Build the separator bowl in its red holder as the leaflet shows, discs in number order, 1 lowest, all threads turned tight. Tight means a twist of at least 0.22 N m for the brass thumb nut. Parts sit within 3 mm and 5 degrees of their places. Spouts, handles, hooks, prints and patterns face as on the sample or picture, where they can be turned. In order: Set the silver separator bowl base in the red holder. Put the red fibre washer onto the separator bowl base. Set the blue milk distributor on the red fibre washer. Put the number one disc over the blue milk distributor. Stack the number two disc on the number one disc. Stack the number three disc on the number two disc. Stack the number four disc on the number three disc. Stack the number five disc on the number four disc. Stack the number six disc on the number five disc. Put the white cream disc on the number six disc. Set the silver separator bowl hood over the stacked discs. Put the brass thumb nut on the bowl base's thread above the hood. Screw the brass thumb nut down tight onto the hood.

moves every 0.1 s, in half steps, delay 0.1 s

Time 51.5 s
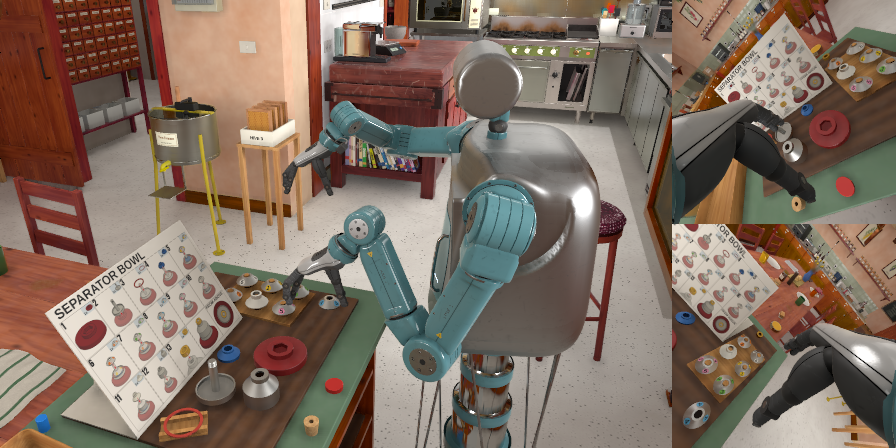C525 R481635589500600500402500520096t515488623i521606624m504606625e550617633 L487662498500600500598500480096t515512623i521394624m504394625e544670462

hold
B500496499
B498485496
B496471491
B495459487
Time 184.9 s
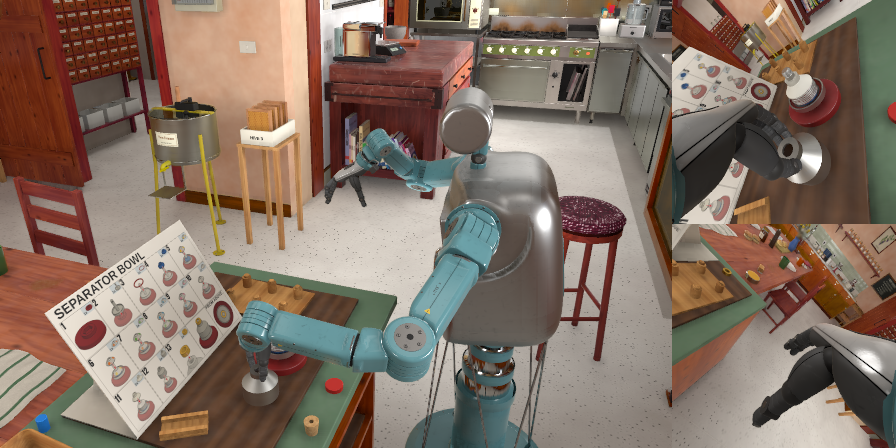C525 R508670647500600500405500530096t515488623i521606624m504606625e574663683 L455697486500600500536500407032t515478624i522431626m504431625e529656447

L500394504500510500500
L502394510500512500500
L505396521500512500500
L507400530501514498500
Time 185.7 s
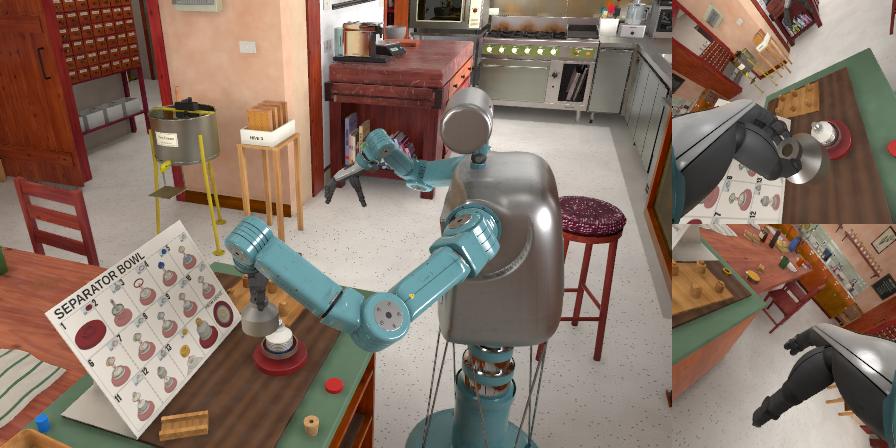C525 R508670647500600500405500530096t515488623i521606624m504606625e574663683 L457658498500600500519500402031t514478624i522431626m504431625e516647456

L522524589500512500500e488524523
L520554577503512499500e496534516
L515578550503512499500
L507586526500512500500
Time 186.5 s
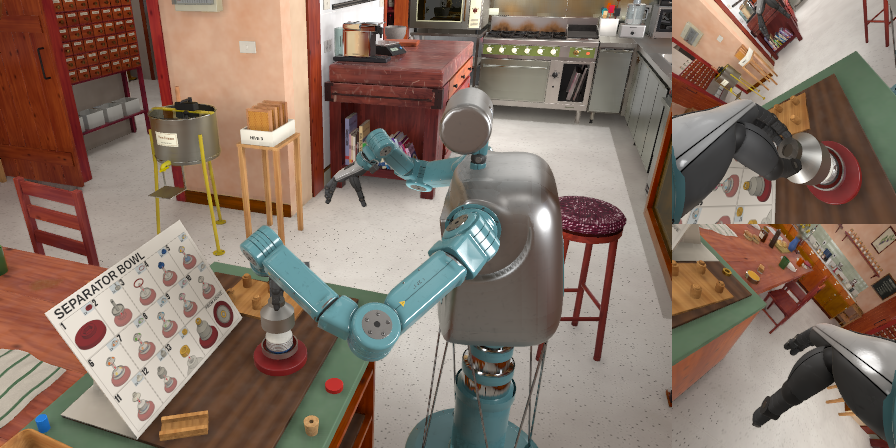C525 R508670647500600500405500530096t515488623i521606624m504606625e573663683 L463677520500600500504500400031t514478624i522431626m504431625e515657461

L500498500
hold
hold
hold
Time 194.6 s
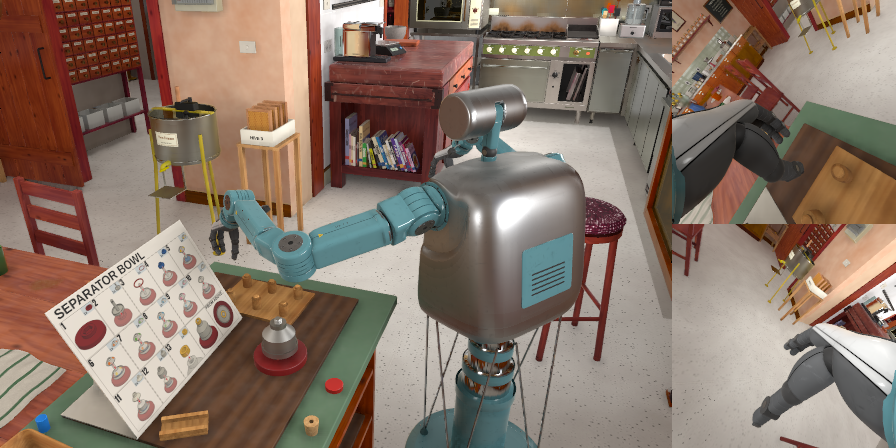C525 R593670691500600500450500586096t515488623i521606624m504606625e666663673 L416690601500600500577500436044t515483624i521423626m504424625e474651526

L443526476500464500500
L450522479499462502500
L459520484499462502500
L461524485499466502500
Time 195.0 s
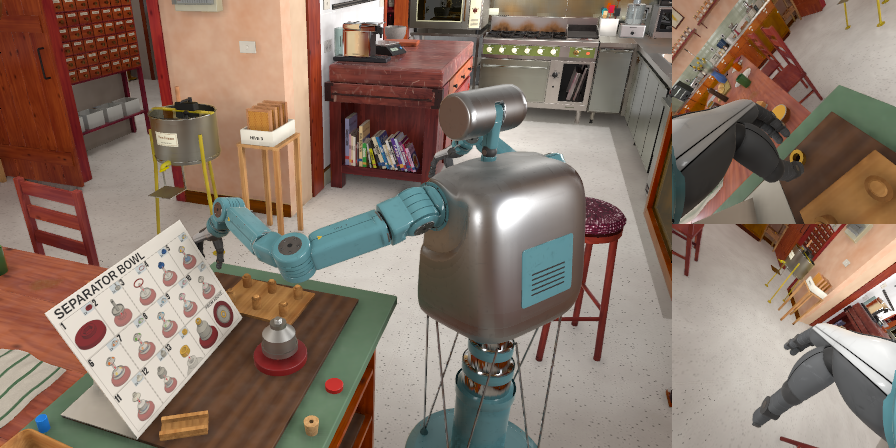C525 R593670691500600500450500586096t515488623i521606624m504606625e666663673 L405695596501600500592500460044t515483624i521423626m504424625e474655532

L460530482499470502500
L469534487499476502500
L482532491500482500500
L493520496500490500500
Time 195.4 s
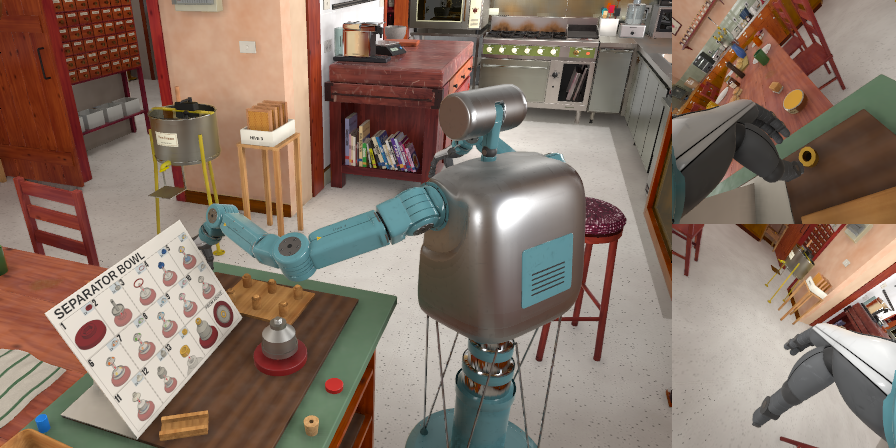C525 R593670691500600500450500586096t515488623i521606624m504606625e666663673 L398701593500600500598500478044t515483624i521423626m504424625e474657537

hold
hold
hold
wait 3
L500520504
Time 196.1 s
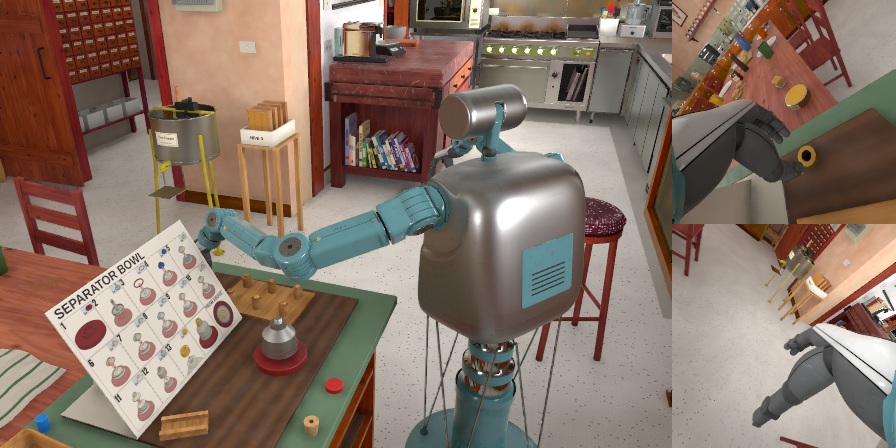C525 R593670691500600500450500586096t515488623i521606624m504606625e666663673 L397703593500600500598500483044t515483624i521423626m504424625e474658538

L500540509
L501548507
L500544504
L500536500
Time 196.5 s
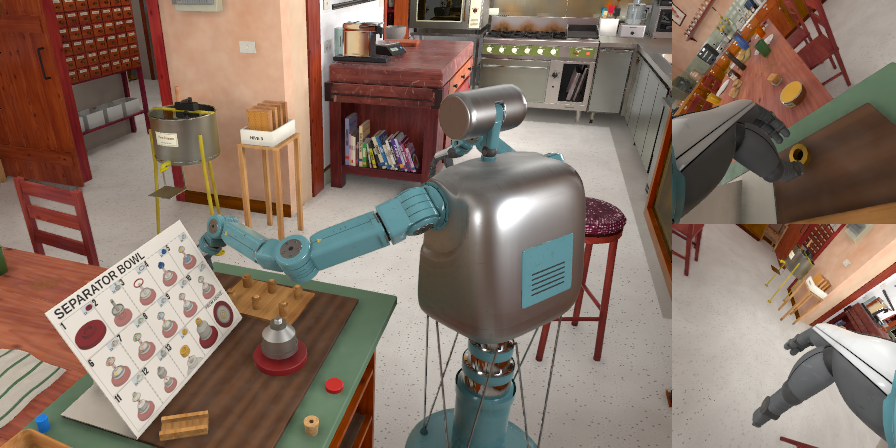C525 R593670691500600500450500586096t515488623i521606624m504606625e666663673 L397711594500600500598500483044t515483624i521423626m504424625e475662541

L500526500
L500514500
hold
hold
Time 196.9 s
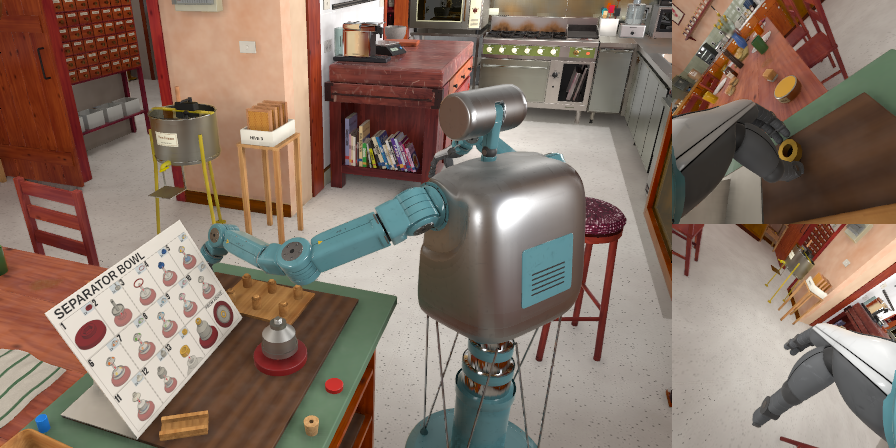C525 R593670691500600500450500586096t515488623i521606624m504606625e666663673 L397716594500600500598500483044t515483624i521423626m504424625e476663541

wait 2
Lt500495500i500506500m500505500
hold
Lt500495500i500506500m500505500
Lt500496500m500505500
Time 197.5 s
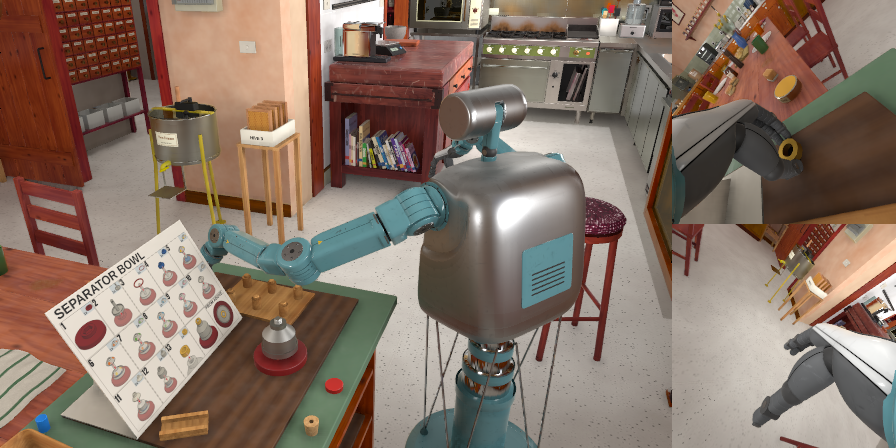C525 R593670691500600500450500586096t515488623i521606624m504606625e666663673 L397716594500600500598500483036t515479624i521428626m504428625e476663541

Lt500496500i500501500m500505500
Lt500496500m500505500
Lt500499500i500503500m500501500
Lt500495499i500506499m500501499
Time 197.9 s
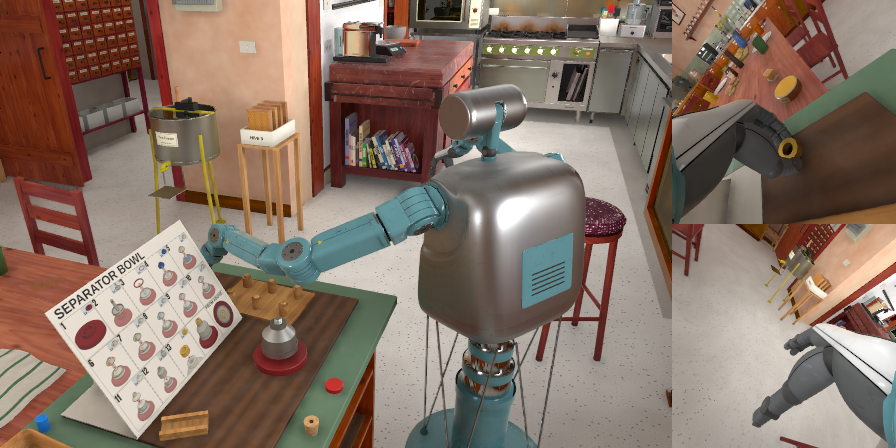C525 R593670691500600500450500586096t515488623i521606624m504606625e666663673 L397716594500600500598500483031t516477625i521429626m504431626e476663541

Lt500491498i500508498m500502499
Lt500490498m500503499
Lt500489498i500508498m501505499
Lt501491498i500507499m501504499
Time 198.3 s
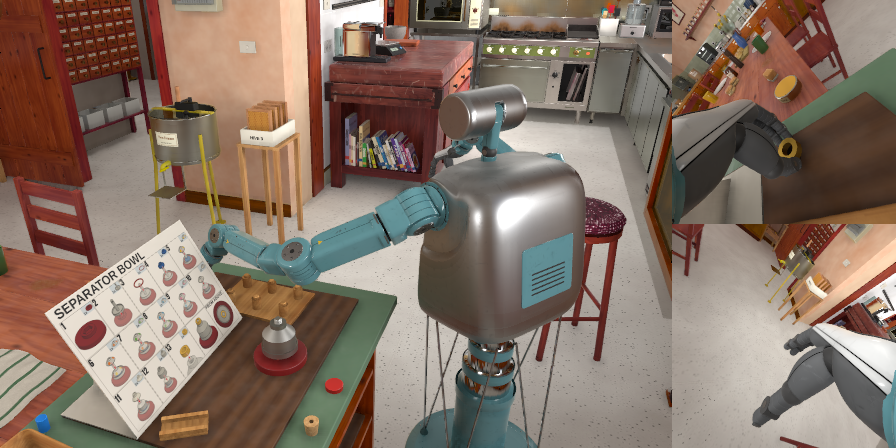C525 R593670691500600500450500586096t515488623i521606624m504606625e666663673 L397716594500600500598500483029t515476624i521431625m504431625e476663541

Lt501493499i499506499
Li499505499m500503499
hold
L502490501
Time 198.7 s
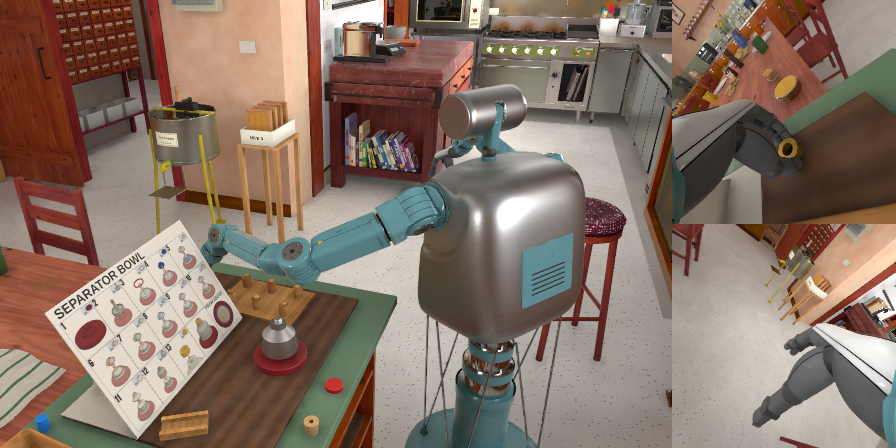C525 R593670691500600500450500586096t515488623i521606624m504606625e666663673 L397716594500600500598500483030t515476624i521431625m504432625e476663541

L504470504500502500500
L521458517501506503500
L546460537502508501500
L566472551500508500500t501491498i500506499e499496488
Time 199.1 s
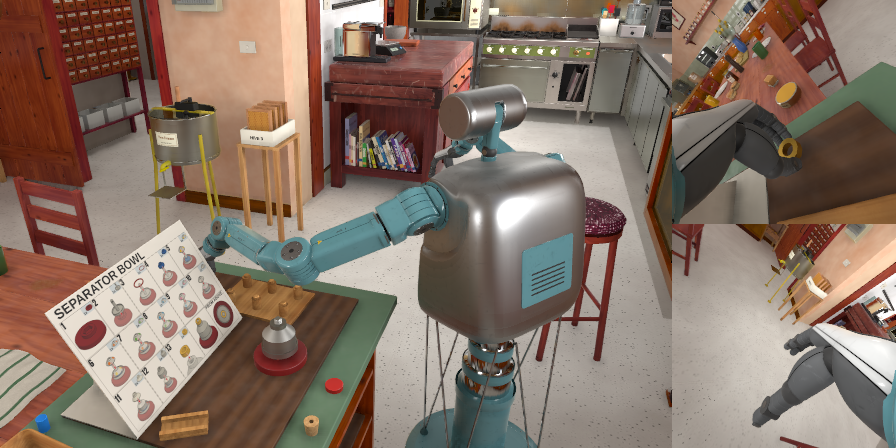C525 R593670691500600500450500586096t515488623i521606624m504606625e666663673 L400710596499600500598501480030t515476625i521431625m504432625e475662539

L575484560498510499500t501490498
L579494560500510500500t501488498i500507499m500504499
L584498556501510498500
L588500547501510498500
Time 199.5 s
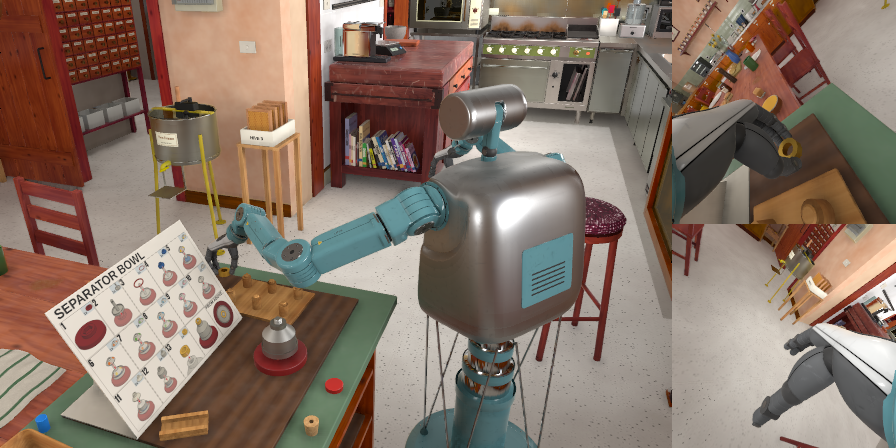C525 R593670691500600500450500586096t515488623i521606624m504606625e666663673 L416707609499600500596501473029t515476625i521431626m504432625e476663538

L592500535500508500500i499508498
L596500523500508500500
L597500511499510497500
L599500498499510497500
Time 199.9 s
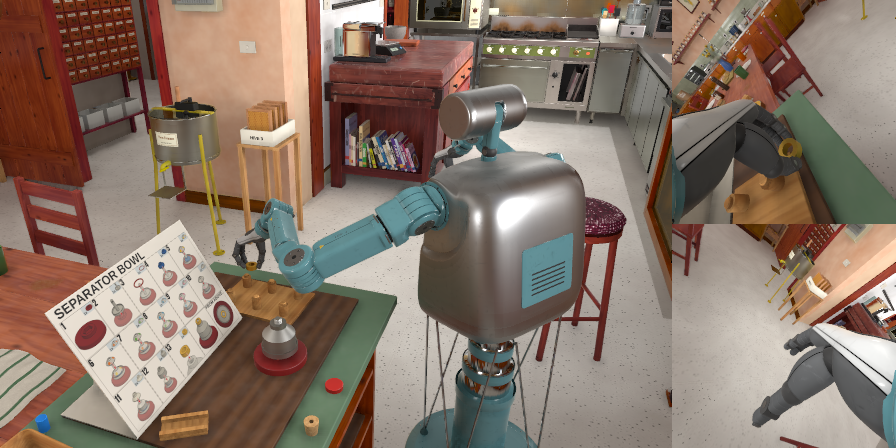C525 R593670691500600500450500586096t515488623i521606624m504606625e666663673 L437706616499600500594501467029t515476625i521431626m504432625e478666537

L598500487500508500500e502494470
L597500481500508500500
L591500479499510497500
L579500481499510497500
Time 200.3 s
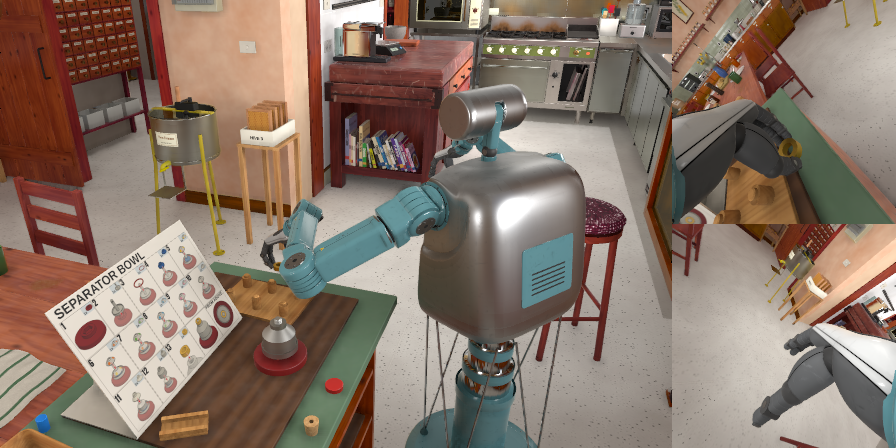C525 R593670691500600500450500586096t515488623i521606624m504606625e666663673 L458706614499600500592501461029t515476625i521431626m504432625e478666531

L558502487
L535502493
L515502496
L503500499
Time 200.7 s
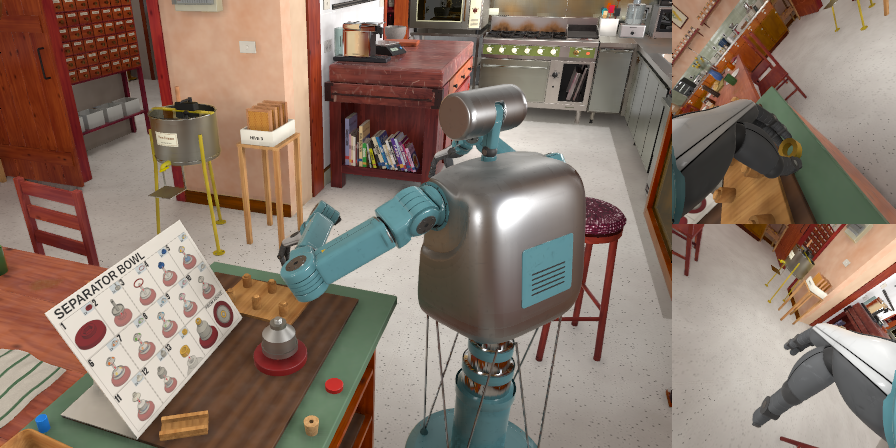C525 R593670691500600500450500586096t515488623i521606624m504606625e666663673 L469707611499600500591501458029t515476625i521431626m504432625e479666528

hold
hold
R500496500 L500496500
R501484498e497490496 L500484500e507498499
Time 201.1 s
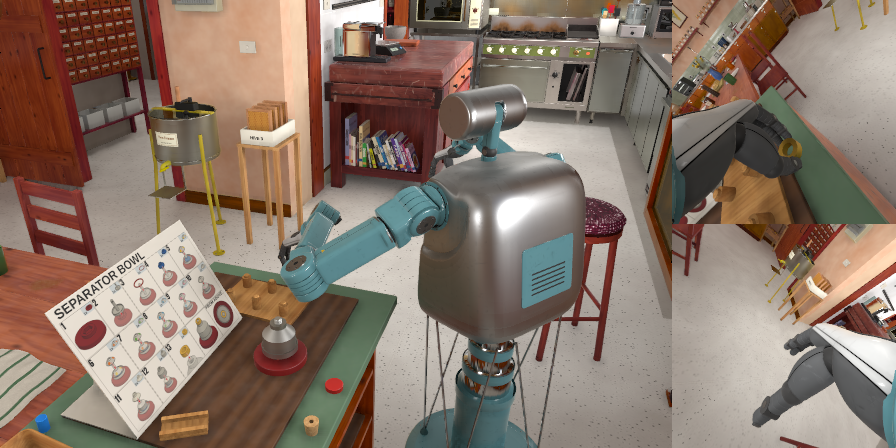C525 R593669691500600500450500586096t515488623i521606624m504606625e666663673 L469707611500600500591500458029t515476625i521431626m504432625e479666528

R501468498e496476491 L500468500e516492499
R501454498502500501500e497464487 L500454500e518484500
R501448498e494458490 L501448498e517478502
R500448500e493456492 L500446500e514476503
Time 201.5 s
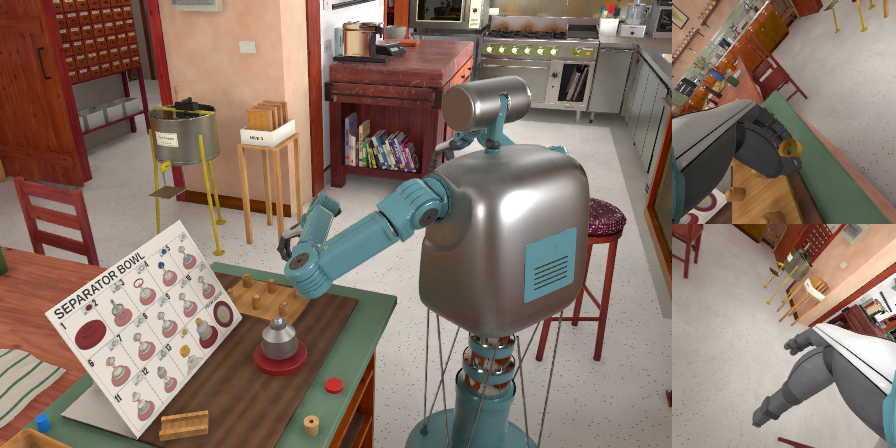C525 R594661690500600501450499586096t515488623i521606624m504606625e665658671 L469699611500600500591500458029t515476625i521431626m504432625e482664529

R500454500e496458491 L500452500502500501500e514476503
R500460500e498462490 L500460500e513476500
R500462500e498464490 L500462500e513474502
R499460502e497462492 L500460500e513474504
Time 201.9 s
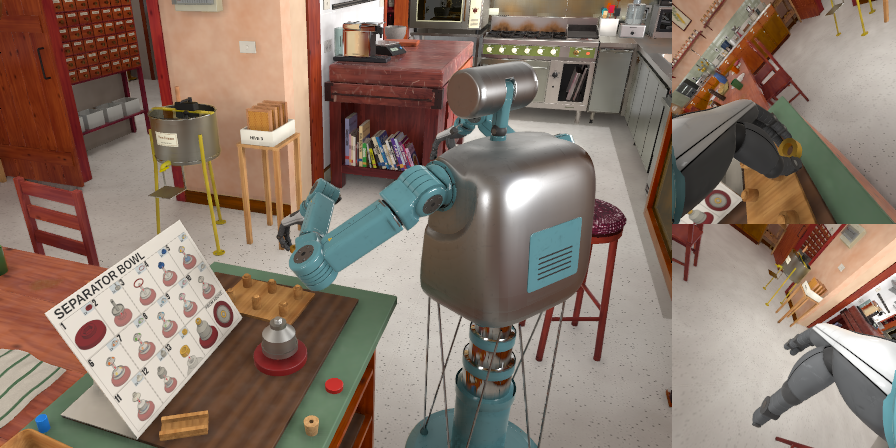C525 R594650690500600501450499586096t515488623i521606624m504606625e664647669 L469688611499600501591501458029t515476625i521431626m504432625e486658529

R499462502e498462490 L500462500e513476504
R500464500e498464490 L500464500e515476505
R500464500e496464489 L500464500e517478506
R499468502e497468487 L500468500498500499500e520480505
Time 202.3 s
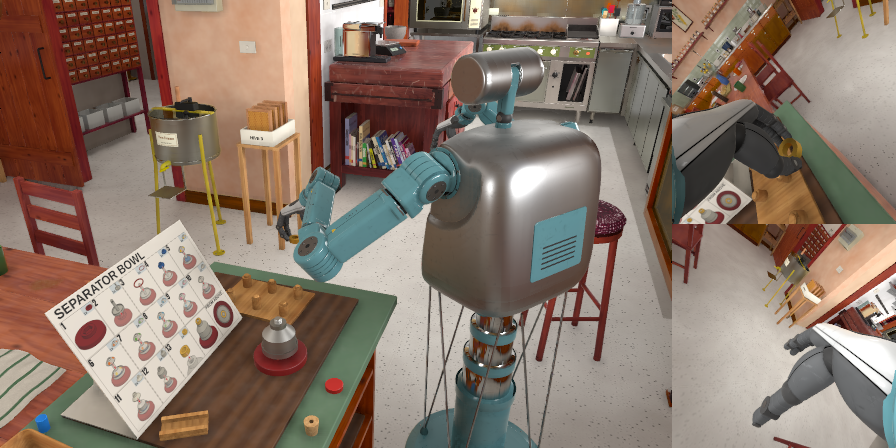C525 R593643690500600501450499586096t515488623i521606624m504606625e664641668 L469680611499600501591501458029t515476625i521431626m504432625e488654530

R499480502498500499500e499478488 L500480500e520486505
Re499492493 Le516500504
hold
hold
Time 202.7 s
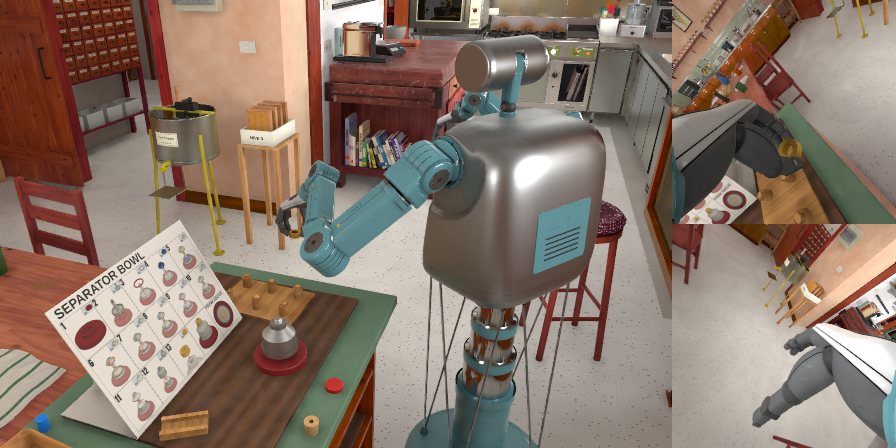C525 R593640691500600500450500586096t515488623i521606624m504606625e663636665 L469677611500600500591500458029t515476625i521431626m504432625e492651530

R500498500
hold
B500500502
B500500510
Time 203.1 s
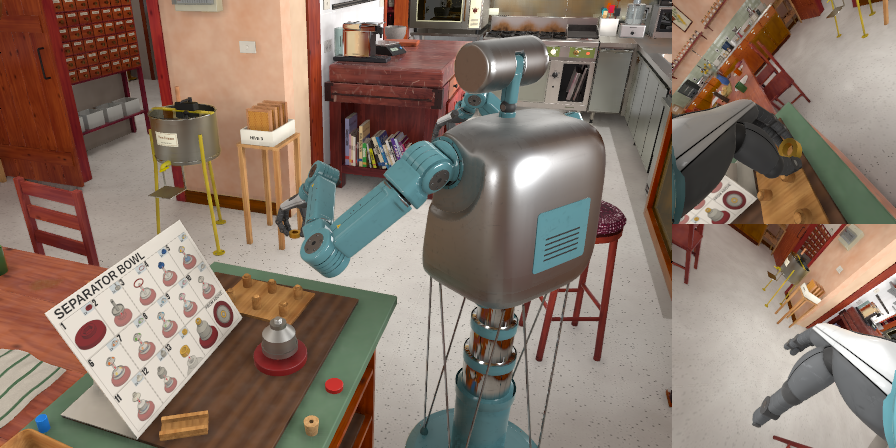C525 R593640691500600500450500586096t515488623i521606624m504606625e663636666 L469677611500600500591500458029t515476625i521431626m504432625e492652531

B500500522
B500500535
B500500547
B500500556
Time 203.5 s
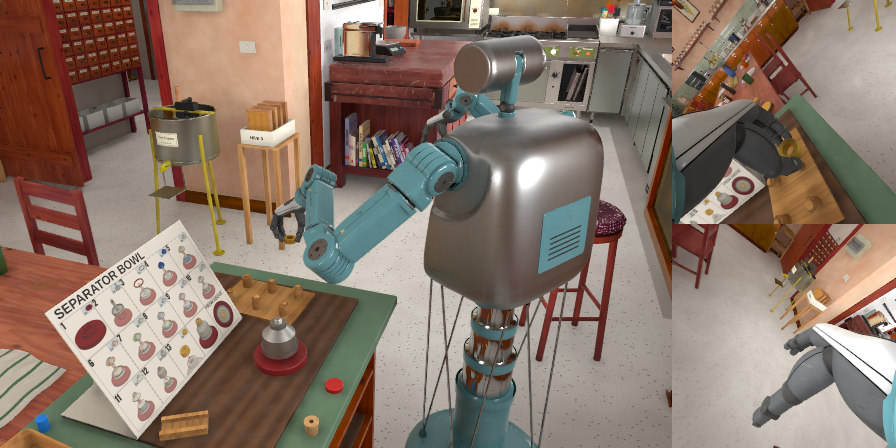C525 R582640689500600500443500582096t515488623i521606624m504606625e656636669 L465677600500600500594500465029t515476625i521431626m504432625e494651523

B500500563
B500500569
B500500572
B500500573
